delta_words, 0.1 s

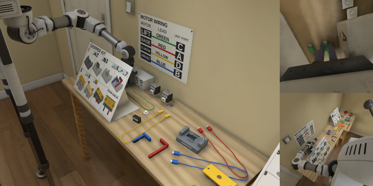R -77 753 1228, -4 100 6, 80 0 60, 15. Base. Camera 766, 0 55 83, 100 0 0

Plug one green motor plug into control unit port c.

R right 1 up 4 near 1 tipaway 0 close 14 B500500500
